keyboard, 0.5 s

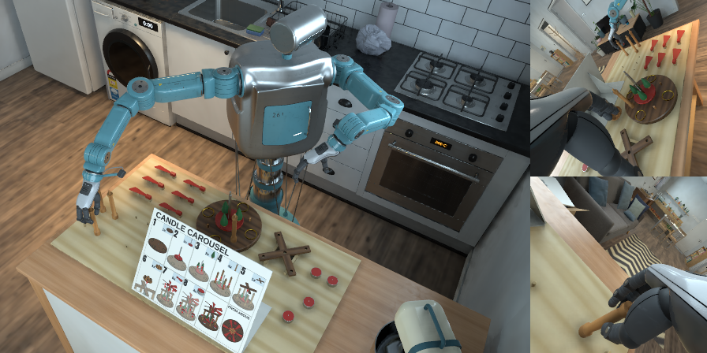R -497 1257 1024, 0 100 0, -39 0 -92, 23, tips 15 28 124, 24 66 126, 7 66 125. L 240 1083 1112, 0 100 0, 93 0 36, 96, tips 15 12 123, 21 -106 124, 4 -106 125. Base. Camera 2264, 5 70 71, 100 -8 0

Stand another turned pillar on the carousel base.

R> x16 thumb 0 8 1 index 0 -11 0 middle 0 -9 0
